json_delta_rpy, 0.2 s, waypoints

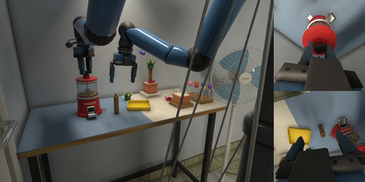R 488 -10 196, 12 6 -99, 27 96 9, 94. L 658 98 225, 0 0 -100, -37 93 0, 36. Camera -177 426 373, 75 -59 -28, -62 -79 -1

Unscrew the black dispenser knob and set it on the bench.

{"right": {"position": {"x": 0.0, "y": -0.1, "z": 0.0}}, "left": {"position": {"x": -0.6, "y": 0.4, "z": 0.5}, "rotation": {"roll": 0.0, "pitch": 0.0, "yaw": -5.1}, "grip": 0.22}}
